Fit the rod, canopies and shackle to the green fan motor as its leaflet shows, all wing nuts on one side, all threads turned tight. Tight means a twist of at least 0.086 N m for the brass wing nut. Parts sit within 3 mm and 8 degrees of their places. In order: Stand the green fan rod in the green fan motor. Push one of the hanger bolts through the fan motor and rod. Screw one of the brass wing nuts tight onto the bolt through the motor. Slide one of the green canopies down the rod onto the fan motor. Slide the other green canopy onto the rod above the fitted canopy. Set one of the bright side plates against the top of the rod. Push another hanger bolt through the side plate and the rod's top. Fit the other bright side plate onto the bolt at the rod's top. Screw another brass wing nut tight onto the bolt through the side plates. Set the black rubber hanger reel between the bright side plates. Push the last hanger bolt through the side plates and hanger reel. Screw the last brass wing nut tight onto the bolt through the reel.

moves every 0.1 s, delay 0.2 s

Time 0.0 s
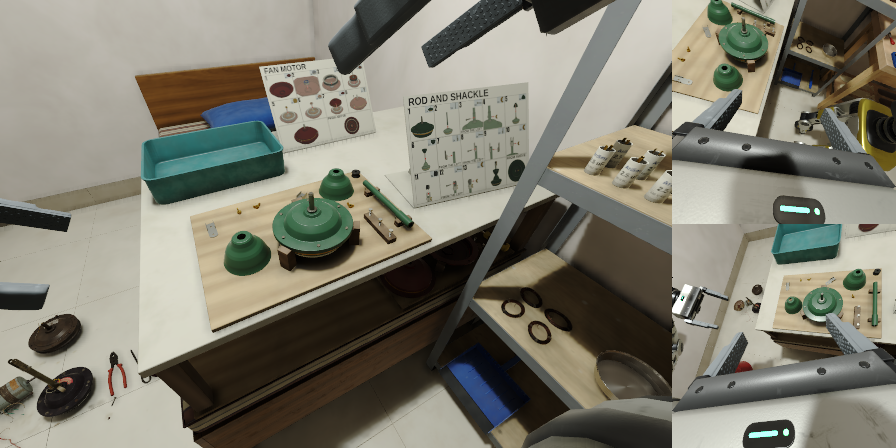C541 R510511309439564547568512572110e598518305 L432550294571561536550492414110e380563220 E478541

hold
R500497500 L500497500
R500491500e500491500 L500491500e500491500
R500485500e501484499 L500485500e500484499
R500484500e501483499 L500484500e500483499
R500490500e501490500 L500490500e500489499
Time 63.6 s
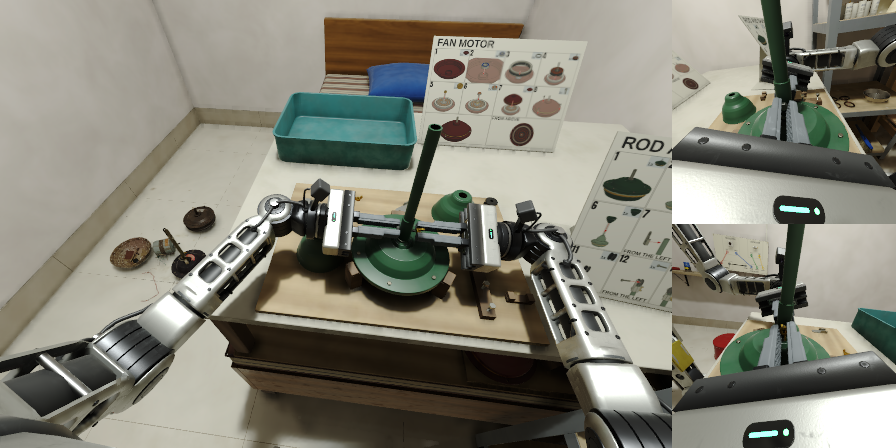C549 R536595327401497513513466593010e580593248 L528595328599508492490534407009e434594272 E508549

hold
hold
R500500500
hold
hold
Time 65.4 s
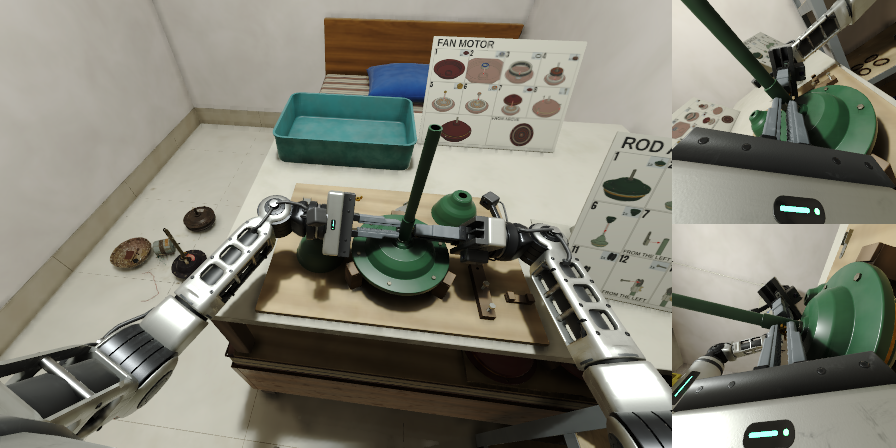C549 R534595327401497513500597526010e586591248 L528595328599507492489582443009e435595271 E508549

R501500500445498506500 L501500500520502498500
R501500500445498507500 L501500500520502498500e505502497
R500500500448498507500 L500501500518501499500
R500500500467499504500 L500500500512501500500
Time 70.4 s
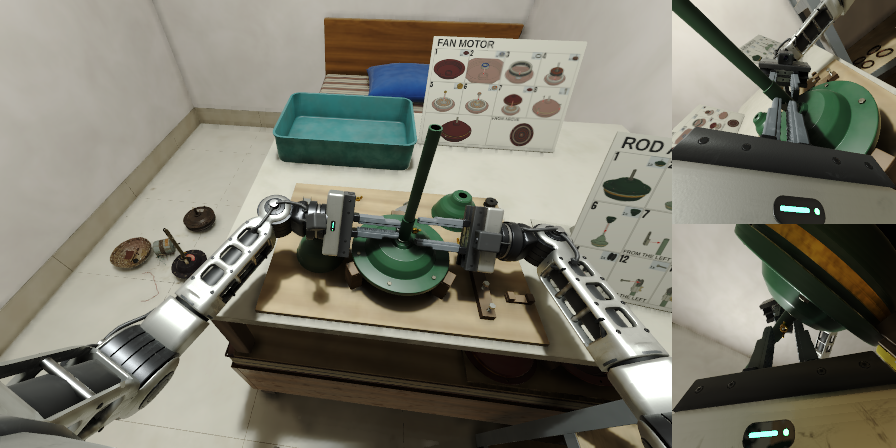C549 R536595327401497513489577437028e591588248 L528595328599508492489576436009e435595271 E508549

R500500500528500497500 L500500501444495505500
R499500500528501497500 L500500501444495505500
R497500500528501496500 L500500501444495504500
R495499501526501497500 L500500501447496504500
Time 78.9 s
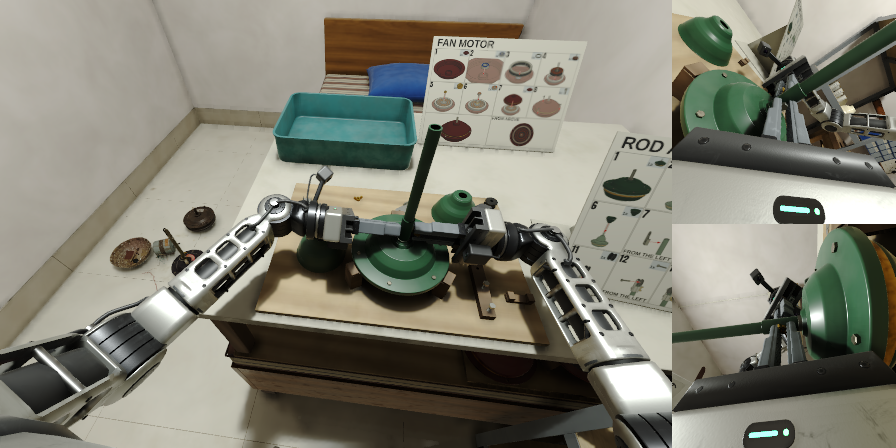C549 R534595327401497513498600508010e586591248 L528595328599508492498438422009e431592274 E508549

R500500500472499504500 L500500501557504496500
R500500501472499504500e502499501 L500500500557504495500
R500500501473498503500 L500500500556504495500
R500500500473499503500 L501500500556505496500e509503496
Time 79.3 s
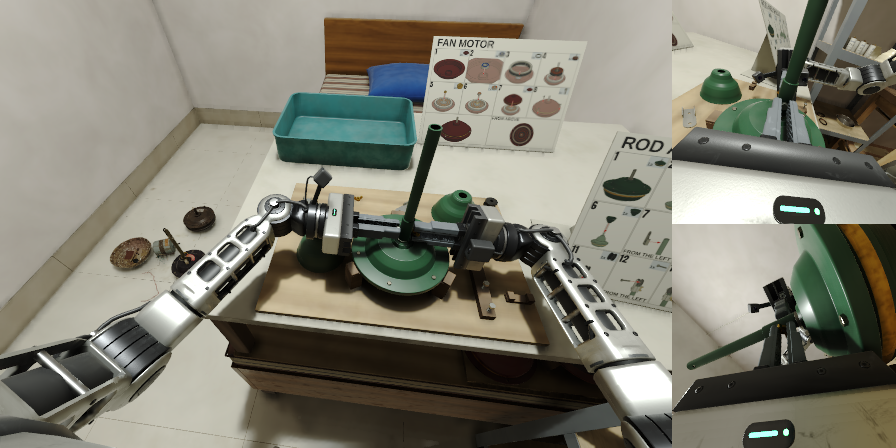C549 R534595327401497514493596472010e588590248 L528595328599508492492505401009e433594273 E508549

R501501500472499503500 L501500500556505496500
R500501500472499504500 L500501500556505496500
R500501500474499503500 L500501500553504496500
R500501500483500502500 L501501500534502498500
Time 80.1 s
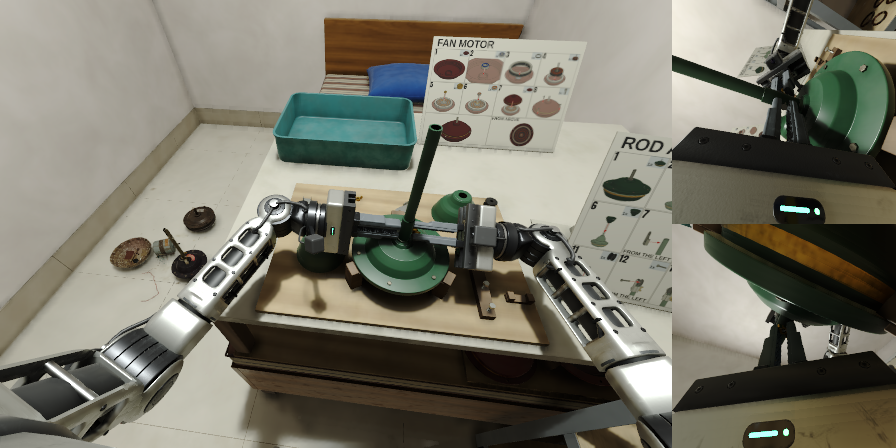C549 R534594327401497514487557419010e591588248 L528595328599508492491598484009e437595270 E508549

R503501500512500498518 L501501500477498502500
R506501500523500497500 L501501500453496504500
R505501500528501496500 L500501500443496505500
R502500500528501496500 L500501500443496505500e497499502
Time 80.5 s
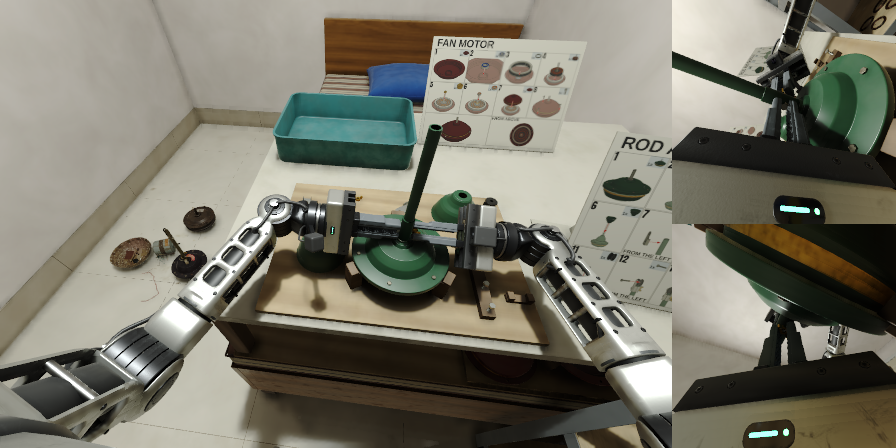C549 R535595327401497513488566426027e591588248 L528595328599507492490592463009e436595271 E508549

R500499500528501497500 L500500500444496505500
R500500500528501497500 L500500500444496505500
R500500500528501496500 L500500501443495504500
R499500500528500496500e492504501 L500500501443495504500
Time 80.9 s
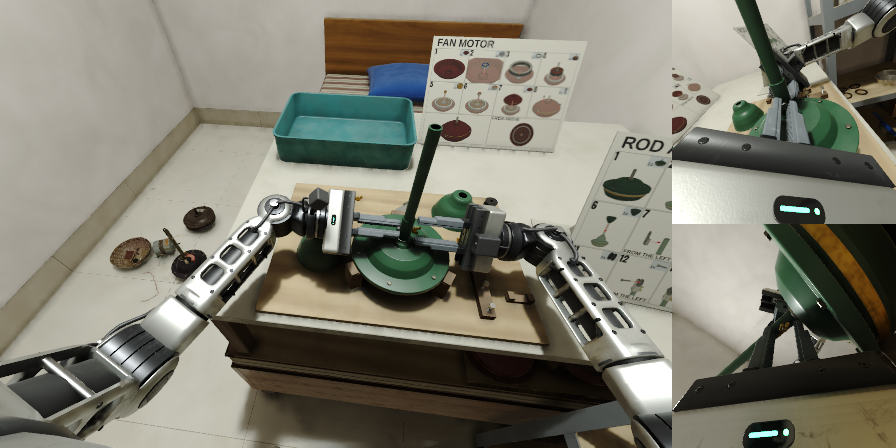C549 R536594327401497514491589454028e590589248 L528595328599508492489543410009e435595272 E508549

R496500501528500497500 L500500501444495504500
R495500501526501497500 L500500501448496504500
R496500501516501498500 L500500501467497503500
R499500500
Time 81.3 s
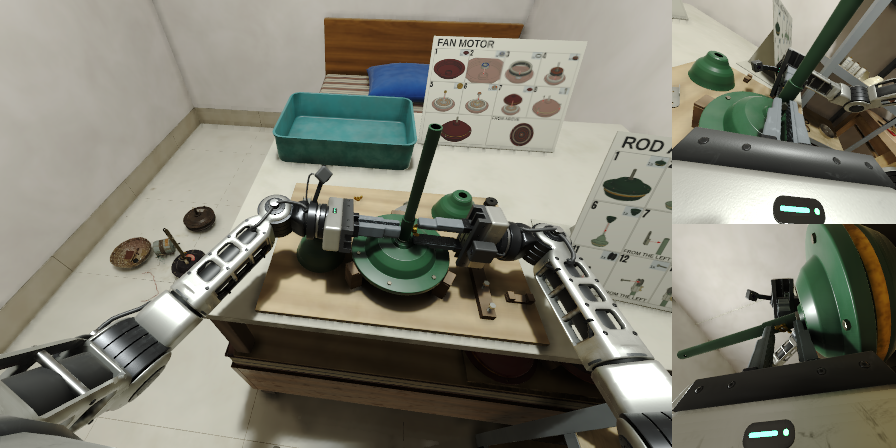C549 R535594327401497513496600495028e587590248 L528595328599507492495461408009e432593273 E508549

hold
L500500501500500500500
hold
hold
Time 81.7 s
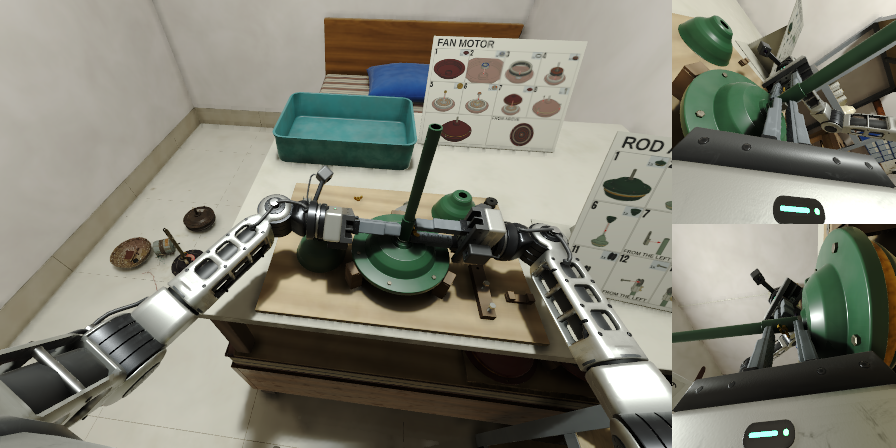C549 R534594327401497513498600509028e586591248 L528595328599508492499436423009e431592274 E508549

R500500500500500500472
hold
hold
hold
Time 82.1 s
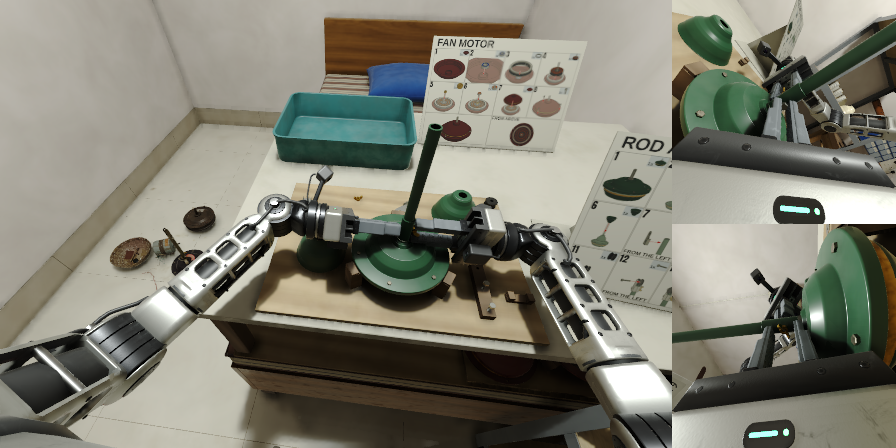C549 R534594327401497513498600509023e586591248 L528595328599508491498436423009e431592274 E508549

R500500500498500500500 L500500501504499500500
R500500500489499501500 L500500501523501498500
R500500500478499503500 L500500501544503497500
R500500500473499504500 L501500501555504496500
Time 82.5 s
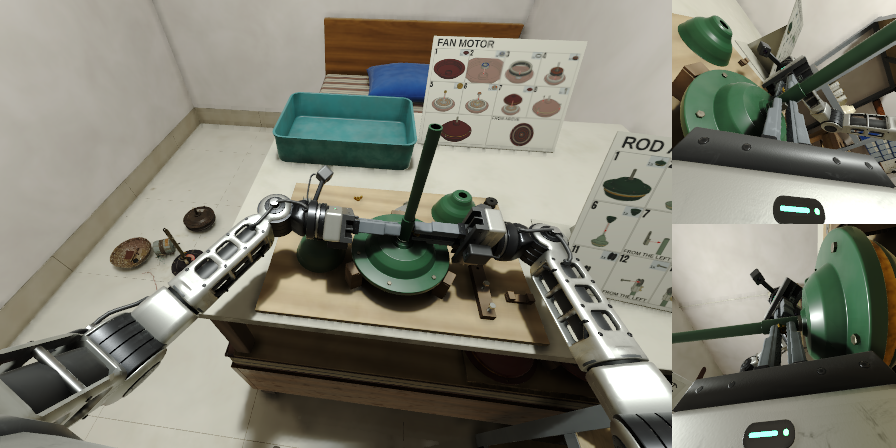C549 R534594327401497513498600506010e586591248 L528595328599508492498441420009e431593274 E508549

R500500501472499503500 L501500501557504495500e510505494
R500500501472499503500 L500500500557504495500
R500500501472499504500 L500500500557504495500
R500500500472499504500 L500500500557505496500
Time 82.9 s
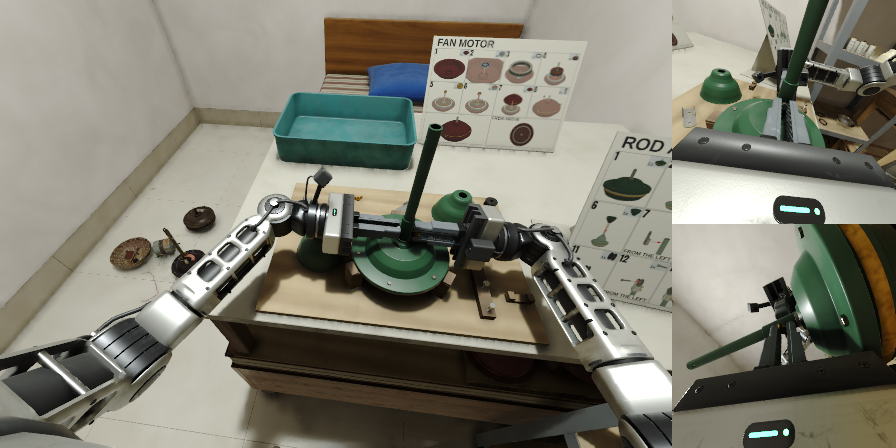C549 R534594327401497513494596472010e588590248 L528595328599508492492505400009e433594273 E508549

R500501500472499503500 L500500500556505496500
R500501500473499503500 L500501500556505496500
R500501500474499503500 L500501500552504496500
R500501500483500502500e500500500 L501501500533503498500
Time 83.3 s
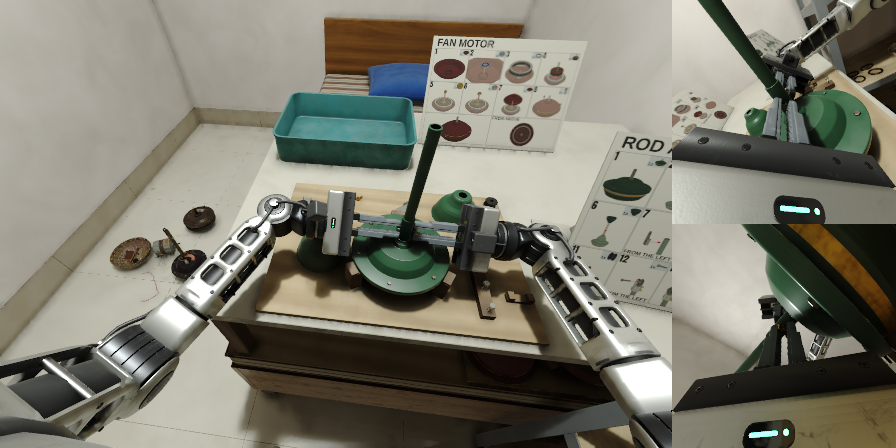C549 R534594327401497513489576435010e590588248 L528594328599508492489578438009e435595271 E508549

L501501500512501500500
L500501500502500500500
hold
hold
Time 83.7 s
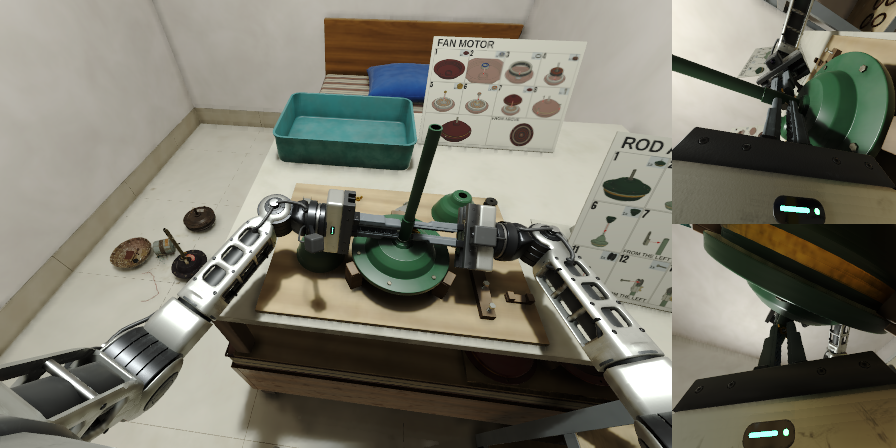C549 R534594327401497514487557419010e591588248 L528595328599508492491598483009e437595271 E508549

hold
R503501500512500498518 L501501500477499502500
R505501500523500497500 L501501500454497504500e499499501
R506501500528501496500 L500501501444496505500
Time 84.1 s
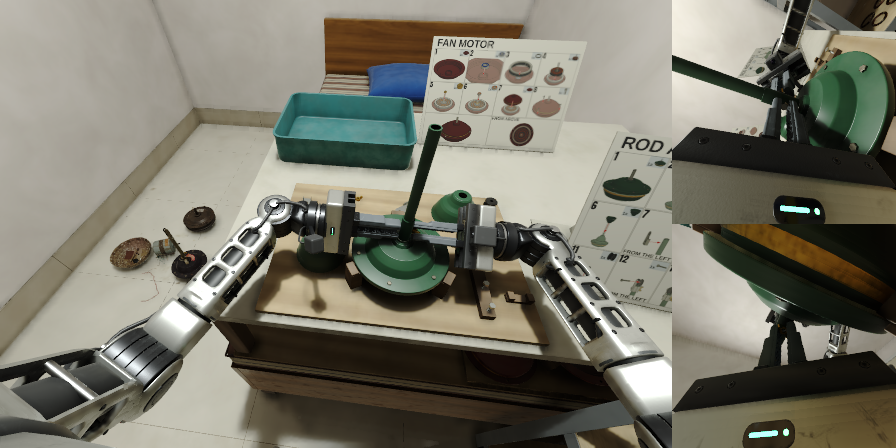C549 R534594327401497513487558420010e591588248 L528595328599507492491598480009e437595270 E508549

R502500500529501496500 L500500500443496505500
R500500500528501497500 L500500500443496505500
R500500500528501497500 L500500500444495505500
R500500500528501496500 L500500501444495505500
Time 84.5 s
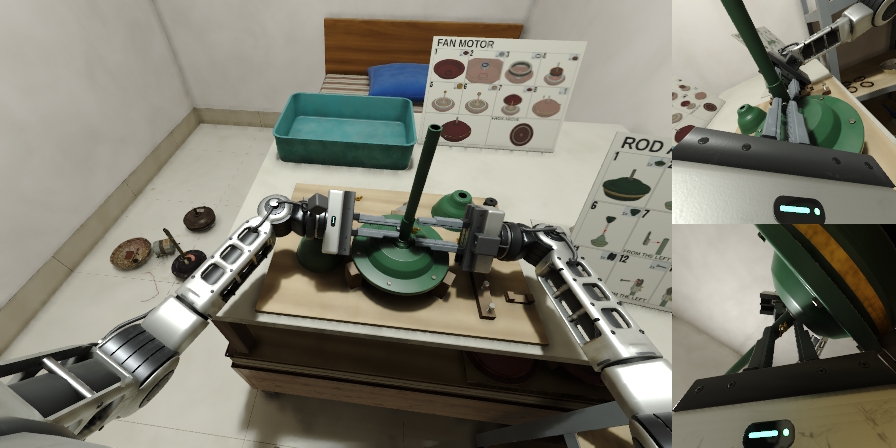C549 R535595327401497513491586450028e590589248 L528595328599507492489552415009e435595271 E508549

R498500501528501496500 L500500501444496504500e497499502
R497500501528501497500 L500500501443496504500
R495500501526500497500 L501500501447495504500
R495500501516500498500 L500500501467497503500
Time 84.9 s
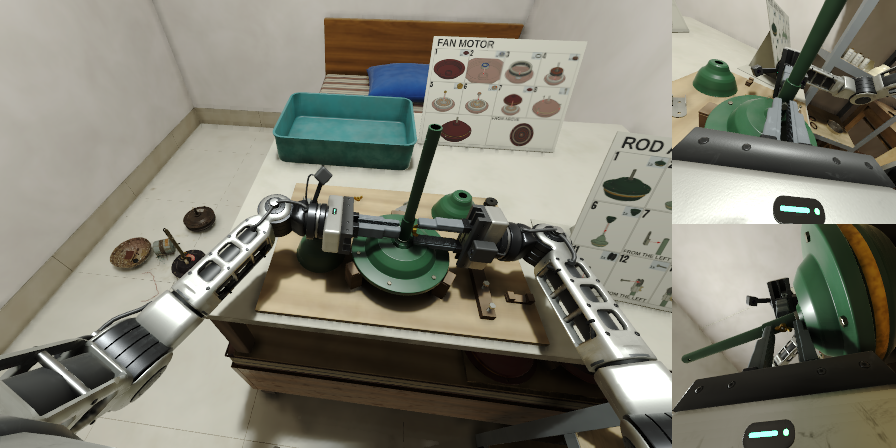C549 R535595327401497514496599489028e588590248 L528595328599507491494471404009e433593273 E508549

hold
hold
L500500501500499500500
R500500500
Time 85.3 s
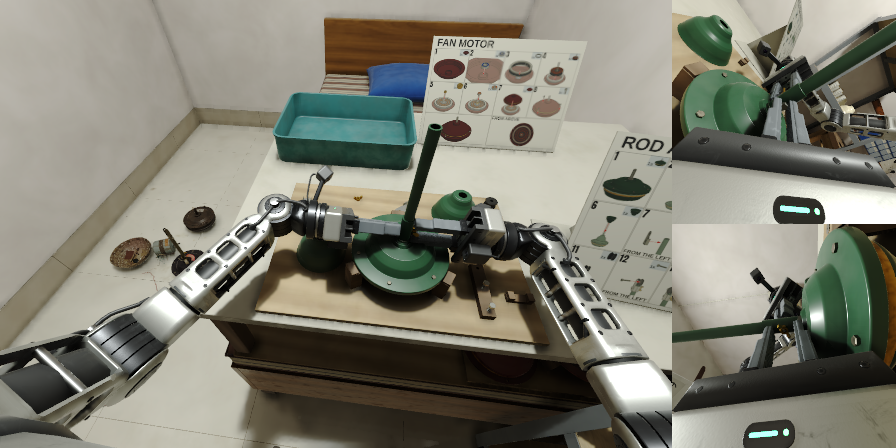C549 R534594327401497513498600509027e586591248 L528595328599508491498436423009e431593274 E508549

hold
R500500500500500500472
hold
hold
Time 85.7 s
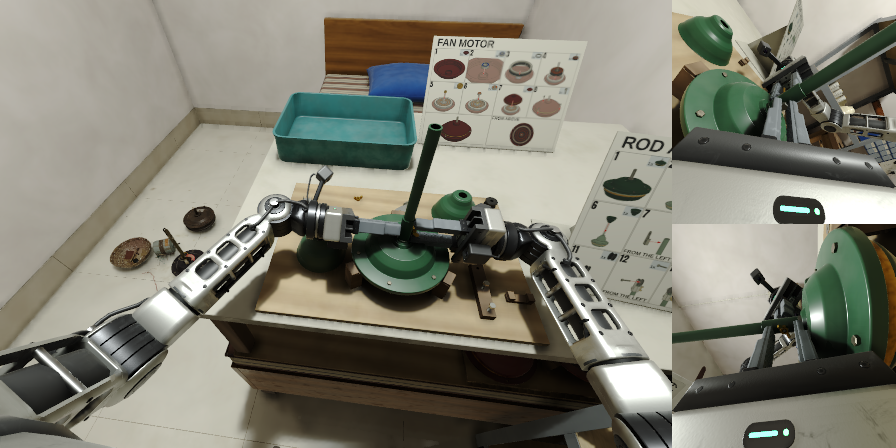C549 R534594327401497513498600509014e586591248 L528595328599508492498436423009e431593274 E508549

hold
R500500500498500500500 L500501501504500500500
R500500500489500501500 L500501501523501498500
R500500500478499503500 L500500501544503497500
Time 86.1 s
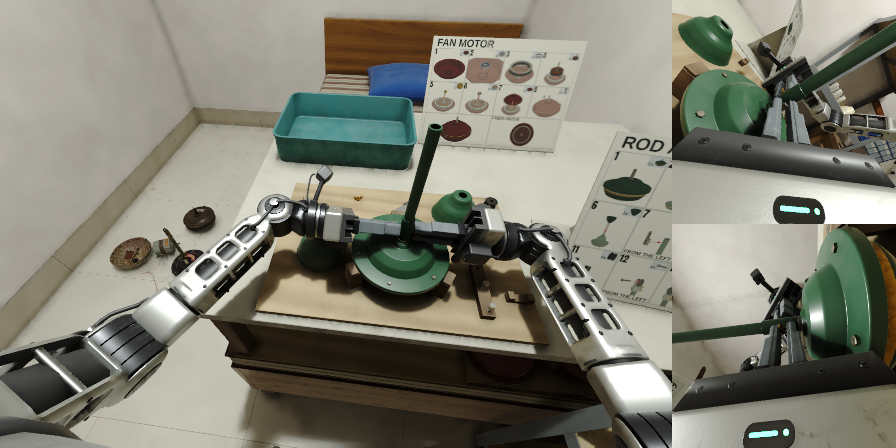C549 R534594327401497513498600508010e586591248 L528595328599508492498436423009e431593274 E508549

R500500500473499504500e501499501 L500500500555504496500
R500500500472499504500 L500500500557504496500
R500500500472499503500 L500500500556504495500
R500500500472499503500 L500500500556505495500
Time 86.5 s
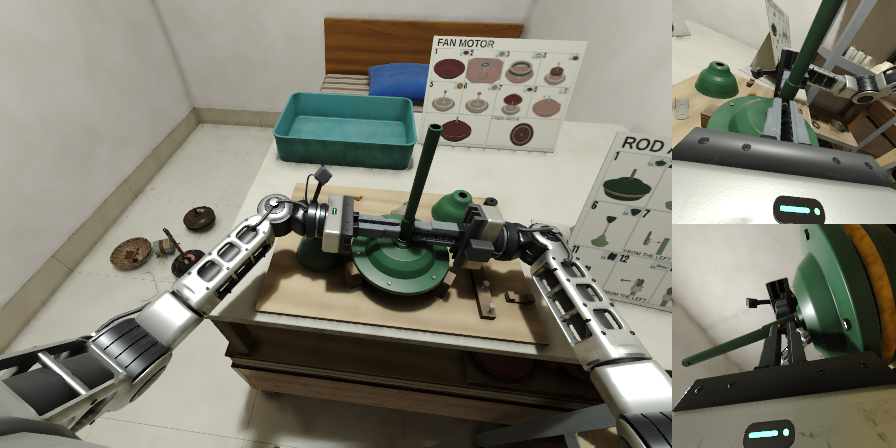C549 R534595327401497513494597477010e587590248 L528595328599508492492495400009e433594273 E508549

R500500500473499504500 L501501500556505496500
R500500500473499504500 L500501500556504496500
R500500500472499503500 L500501500556504496500e507503495
R500500500474499503500 L500501500553504497500
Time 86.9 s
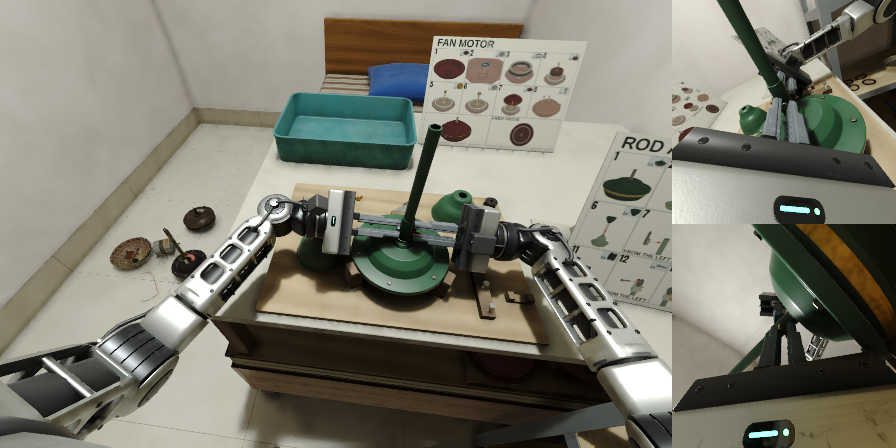C549 R534594327401497513489579440010e589589248 L528595328599507492489570430009e435595272 E508549

R500501500484499502500 L501501500534503498500
R500501500494500501500
hold
hold
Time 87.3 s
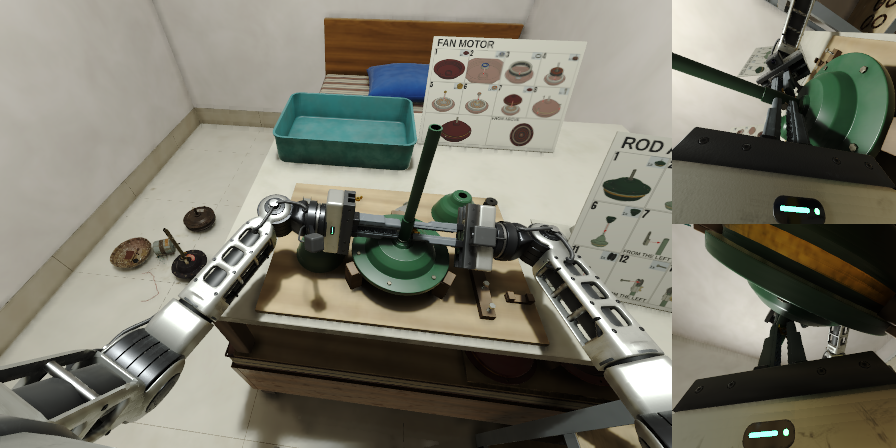C549 R534595327401497513488558419010e591588248 L528595328599507492492598483009e437595270 E508549

R503501500511500498518 L500501500477498502500
R505501500523500497500 L500501500454496504500
R506501500528501496500 L500501500444496505500
R502500500528501496500 L501501500443496505500
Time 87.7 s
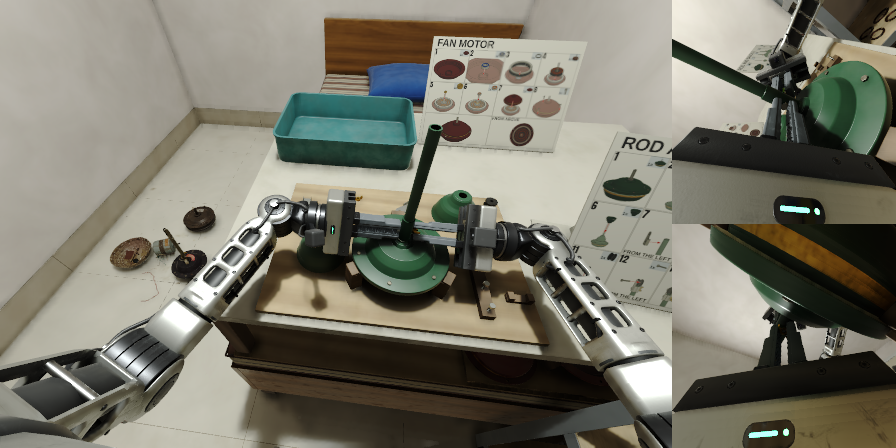C549 R535595327401497513488566426023e591588248 L528595328599507492490592462009e437595270 E508549

R500499500528501497500 L500500500443496505500e497499502
R499499500528500497500 L500500500444496504500
R500500500528501496500 L500500500444496504500
R499500501528501496500e492504500 L500500501444495504500
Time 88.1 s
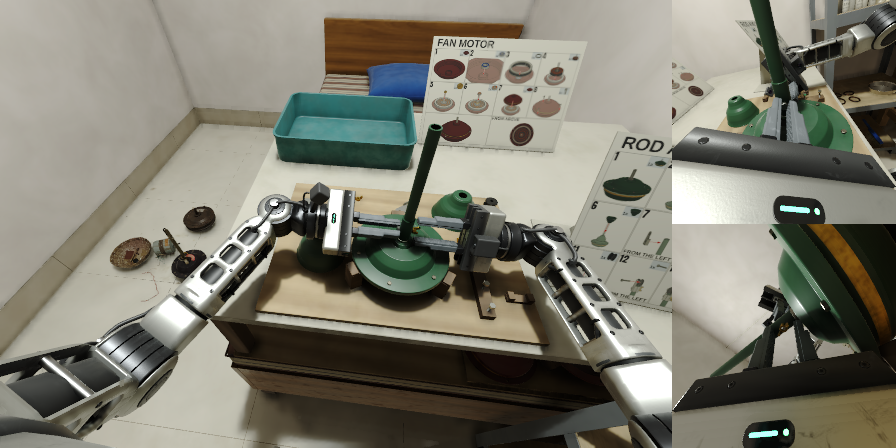C549 R536595327401497513492591459028e590589248 L528595328599508492490533406009e435594272 E508549

R496500501528501497500 L500500501444495505500
R495500501526500497500 L500500501447496504500
R496500500516500498500 L500500501467497503500
L500500501488498501500
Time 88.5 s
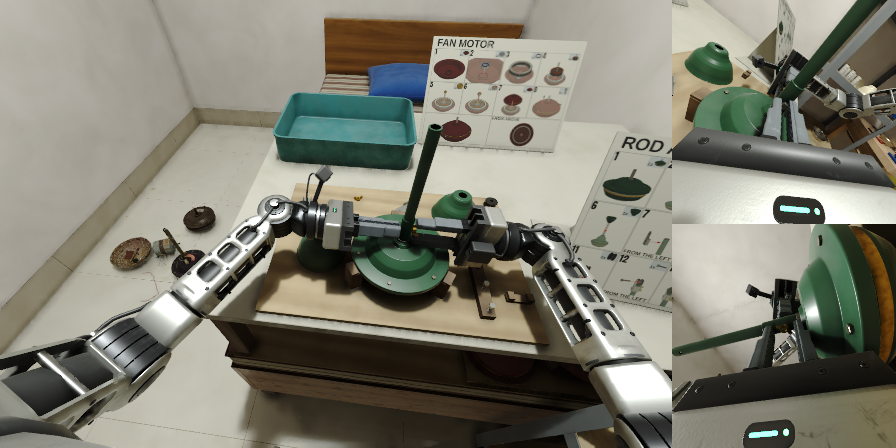C549 R534595327401497513497600499028e587591248 L528595328599508492496453412009e433593273 E508549

R500500500501500500500
hold
hold
R500501500500500500472
hold
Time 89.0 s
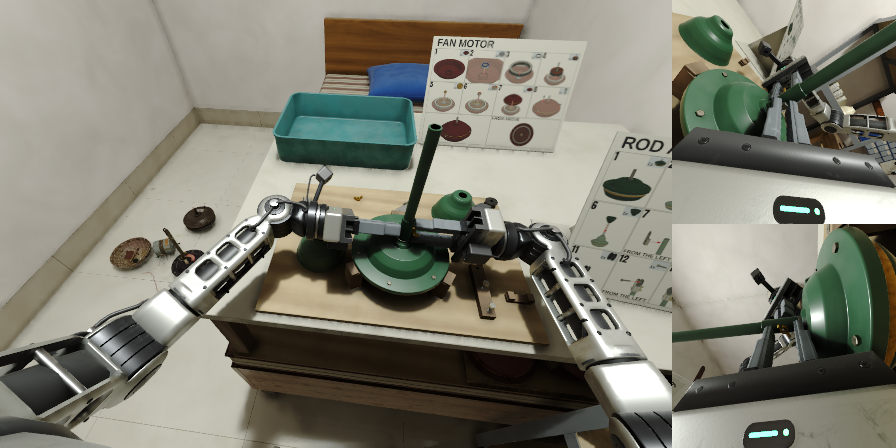C549 R534594327401497513498600509028e586591248 L528595328599507492499436423009e431593274 E508549

hold
hold
R500500500498500500500 L500500501504500500500
R499500500488500502500 L500500501523502498500
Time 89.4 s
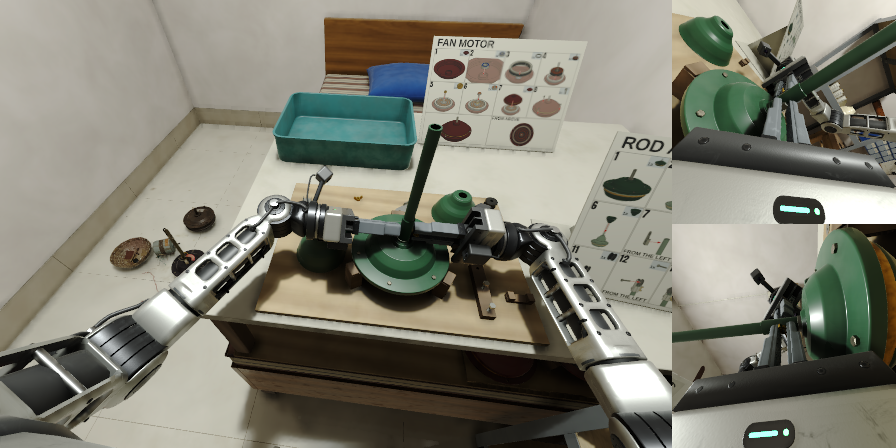C549 R534595327401497513498600509010e586591248 L528595328599507492499436423009e431593274 E508549

R499500500478499503500 L500500501544503497500
R500500500473499503500 L501500501554504496500
R500500500472499503500 L501500500557504496500
R500500500472499504500 L501500500557504495500
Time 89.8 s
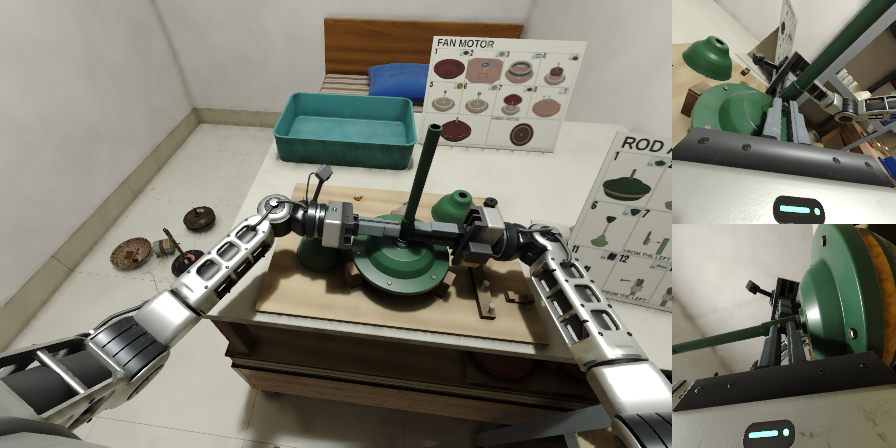C549 R534595327401497513496600493010e586591248 L528595328599508492495464407009e432593273 E508549

R500500500472499504500 L500500500557504495500e508504495
R499500500472499503500 L500500500556505496500
R500500500472499503500 L500501500556505496500
R500500500472499504500 L501501500556505496500
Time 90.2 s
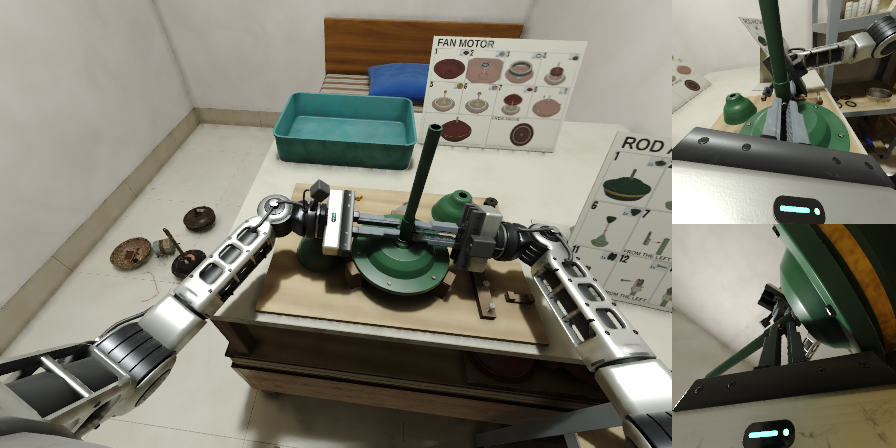C549 R534594327401497513491588453010e589589248 L528595328599507492490546412009e435595271 E508549

R500501500474499503500e501499501 L501501500552504496500
R500501500484499502500 L501501500533502498500
L500501500513501500500
R500501500499500500500
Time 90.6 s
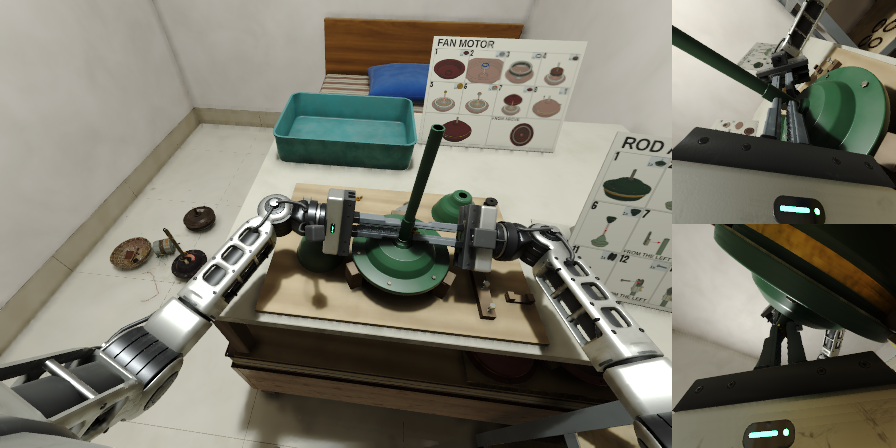C549 R534594327401497513488561422010e591588248 L528595328599507492491596472009e437595271 E508549

hold
hold
R503501500512500499518 L501501500477498502500
R505501500523500497500 L501501500454496504500e498500500
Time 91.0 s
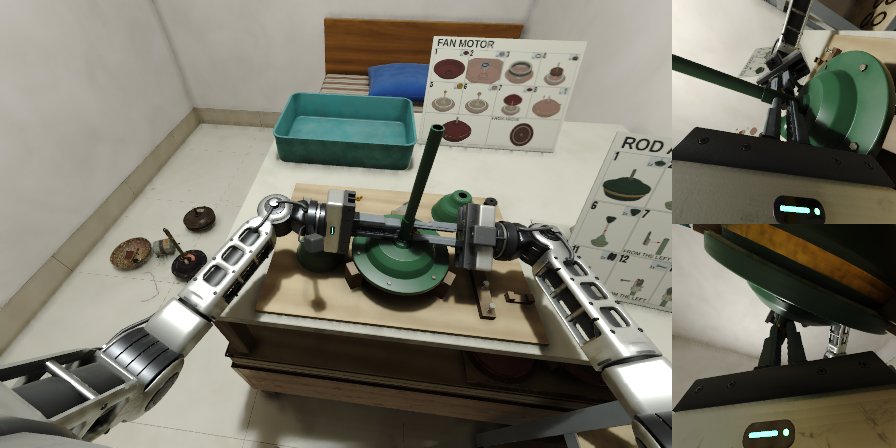C549 R534594327401497513487557419010e590588248 L528595328599507492491598484009e437595271 E508549

R504500500528501496500 L500501500444496505500
R502499500528501496500 L500500500443496505500
R500500500528501497500 L500500500443496504500
R500499500528501497500 L501500500444495504500
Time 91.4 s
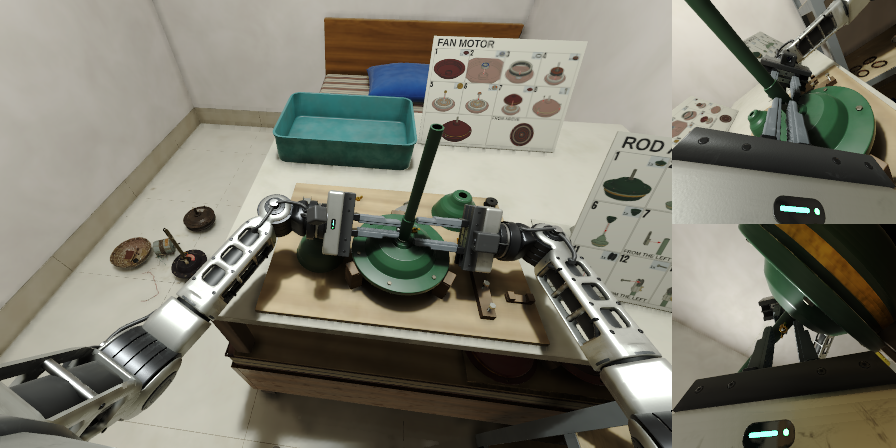C549 R535595327401498513491583446028e589589248 L528595328599508492489560421009e435595271 E508549

R499500500528501496500 L500500500444495504500
R498500501528501496500 L500500500444496504500e497498503
R496500501528501497500 L500500501443496504500
R495500501526501497500 L500500501447496504500
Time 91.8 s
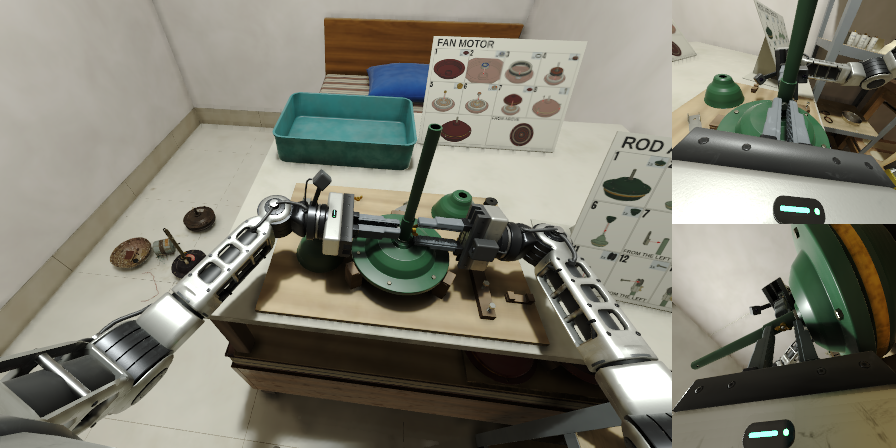C549 R535594327401498513495599484028e588590248 L528595328599507492493482402009e433594273 E508549

R496500501516500498500 L500500501467497503500
hold
hold
hold
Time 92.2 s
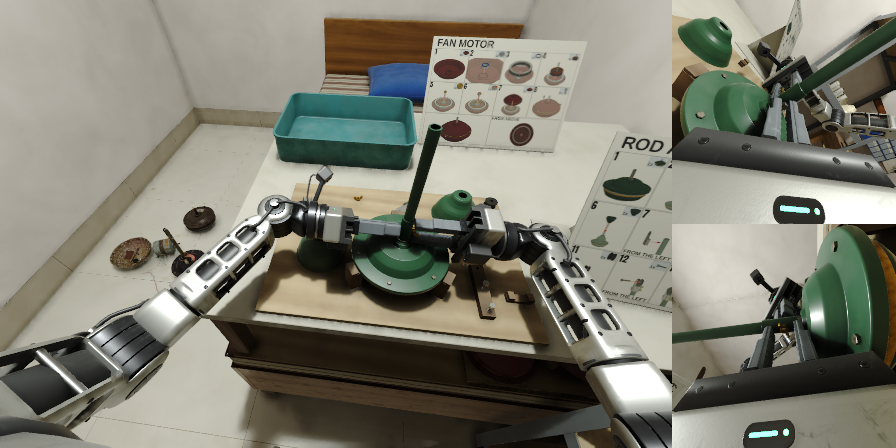C549 R534594327401497513498600509028e586591248 L528595328599507492498436423009e432593274 E508549

R500500501500500500472
hold
hold
R499500500
R499500500493500501500 L500500501512500499500
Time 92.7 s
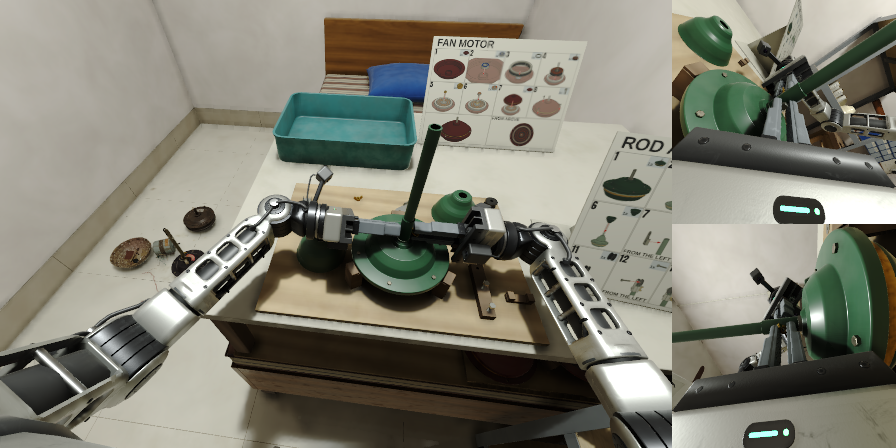C549 R534595327401497513499600509010e586591248 L528595328599507492498436423009e432593274 E508549

R499500500482500502500 L500500501534502498500
R499500500475500503500 L501500501551504496500
R500500500473499504500 L501500501557504495500
R499500500472499504500e501499501 L501500501557504495500
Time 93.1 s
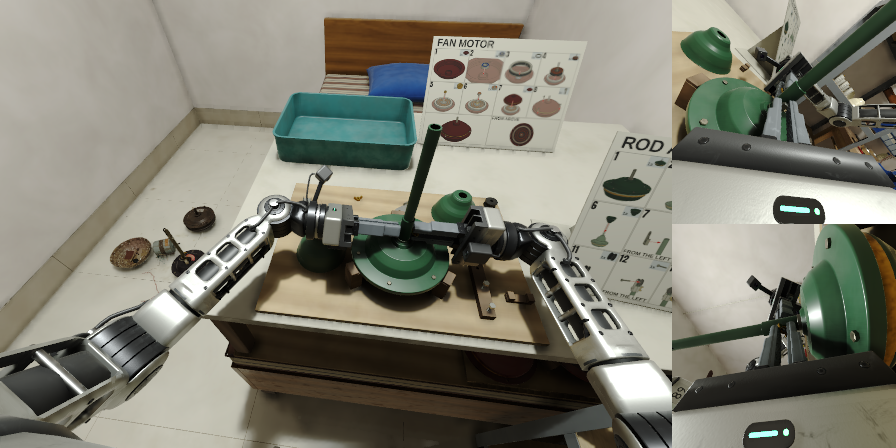C549 R534595327401498513497600497010e587591248 L528595328599508492497455411009e432593273 E508549

R500500501472499504500 L501500500557504496500
R500500501472499504500 L501500500557504496500
R500500501472499504500 L501500500557505495500e508504496
R499501500472499503500 L500500500557505496500
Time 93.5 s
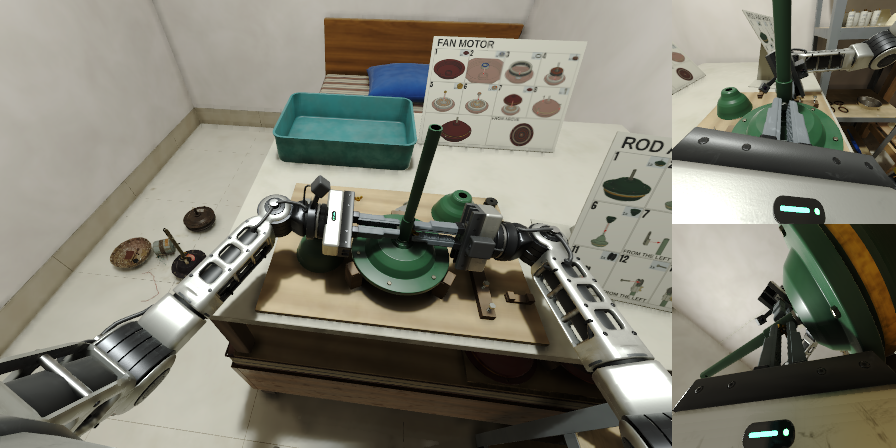C549 R534595327401497513492590458010e588590248 L528595328599508492490535407009e434594272 E508549

R499501500472499503500 L500500500557505496500
R499501500478499503500 L501500500544504497500
R499501500489500502500 L501500500522502499500
hold
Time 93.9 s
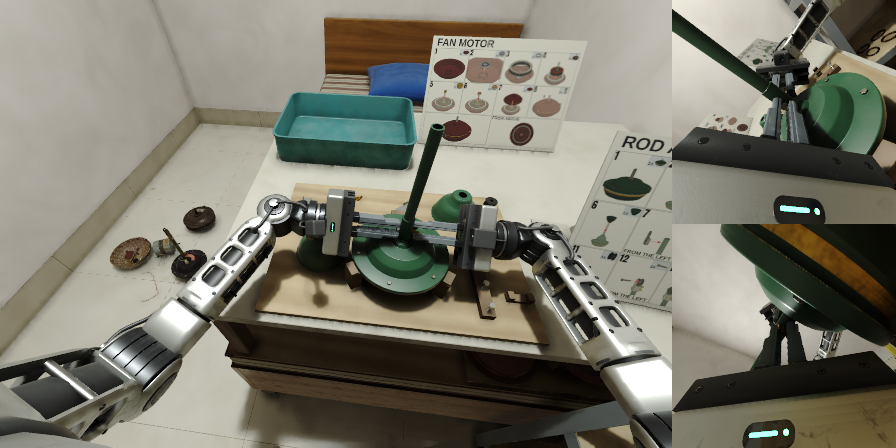C549 R534594327401497513488562422010e590588248 L528595328599507492491596473009e437595271 E508549

L500500500501500500500
hold
hold
R502501500512500498518 L501500499477498502500
R505501499523500497500 L501500499454496503500e499499500
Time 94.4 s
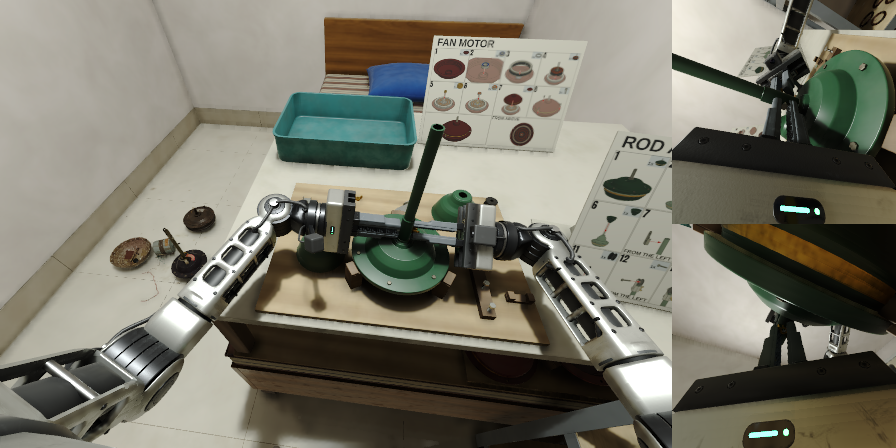C549 R534594327401497513487557419010e591588248 L528595328599508492491598484009e437595271 E508549

R504500499528501496500 L500500500444496504500
R502500500528501496500 L500500500443496504500
R501500501528501497500 L500500500443496505500
R500500501528501497500 L501500501444496504500
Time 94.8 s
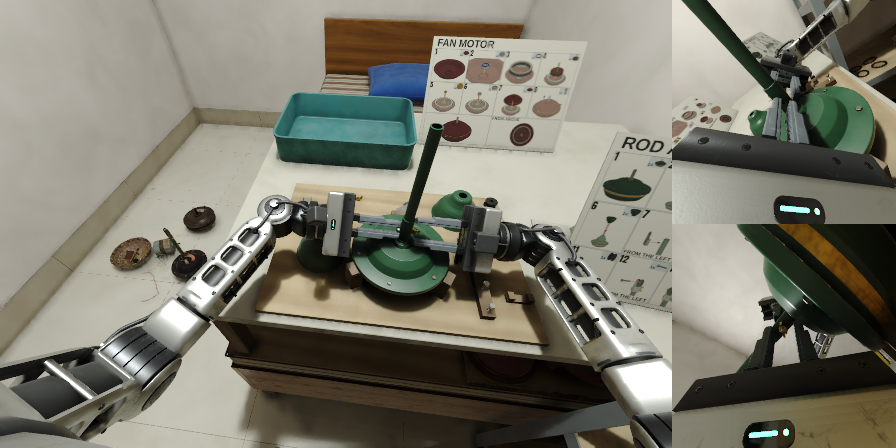C549 R535595327401497513490580441028e590589248 L528595328599508492489568428009e436595271 E508549

R499500500528501496500 L501500501444495504500e497499502
R498500501528501496500 L500500500444495505500
R496500501528501497500 L500500500444495505500
R494500501526501497500 L500500501447496504500
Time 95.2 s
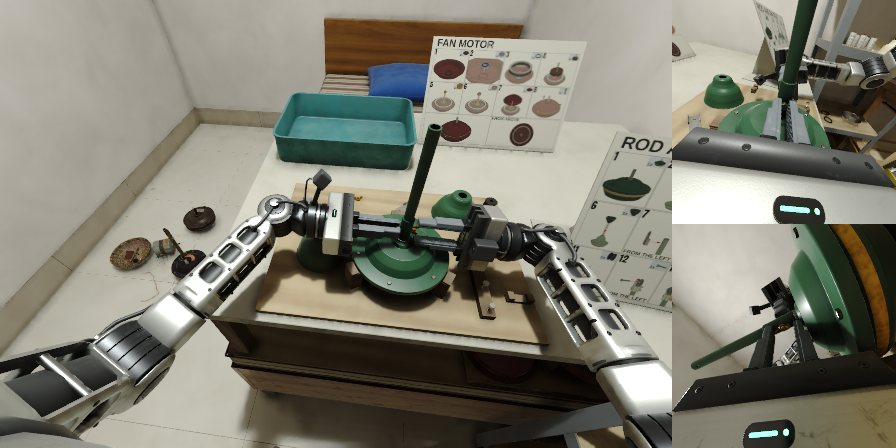C549 R535595327401498513495598479028e588590248 L528595328599508492493492401009e434594272 E508549

R495500501516500498500 L500501501466497502500
R499500501506500500500
hold
hold
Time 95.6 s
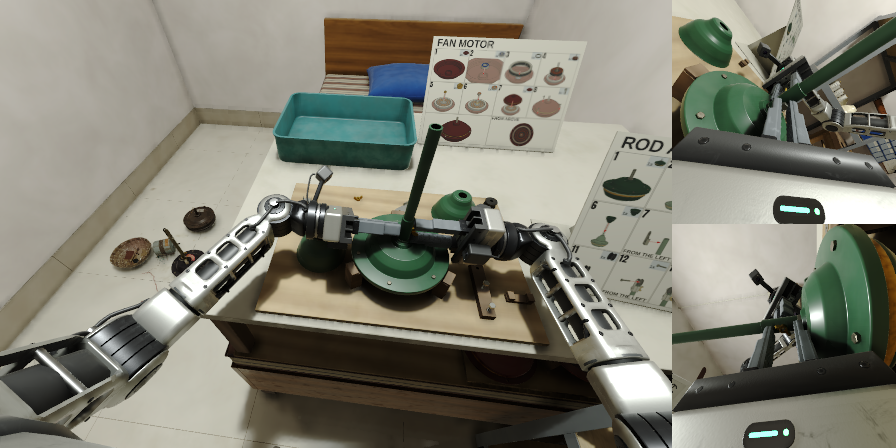C549 R534595327401497513498600509027e586591248 L528595328599507492499436423009e431593274 E508549

R499500501500500500473
hold
hold
hold
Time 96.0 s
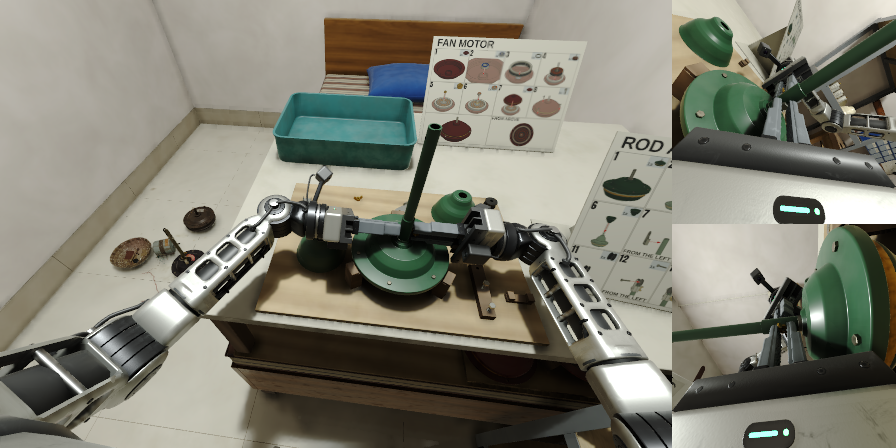C549 R534594327401497513498600510010e586591248 L528595328599507492499437423009e431593274 E508549

R500500501496500500500e497501500 L501500501502500500500
R500500501480500502500 L501500501514501499500
R500500501463499505500 L501500500527502499500
R500501501454499506500 L501501500534502498500
R499501501455499506500 L501501500534503497500
